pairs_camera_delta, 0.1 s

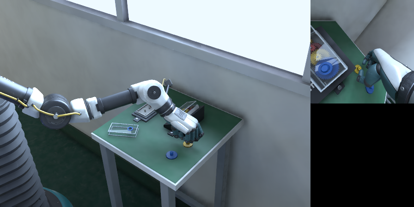R 112 127 1221, 11 82 56, 93 12 -36, 9, tips 18 30 106, 18 64 108, 7 43 74, -10 40 66, -21 39 59. Base. Camera 1649, -5 -81 -59

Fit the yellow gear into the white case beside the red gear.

position x=+1 y=+1 z=+1 rotation rx=-0.1 ry=+0.2 rz=-0.2 grip=+1 thumb thumb_x=+0 thumb_y=+0 thumb_z=+0 index index_x=+0 index_y=+0 index_z=+0 middle middle_x=+0 middle_y=+0 middle_z=+0 ring ring_x=-1 ring_y=+0 ring_z=+0 little little_x=+0 little_y=+1 little_z=+0 | base forward=+0 left=+0 turn_left=+0.0
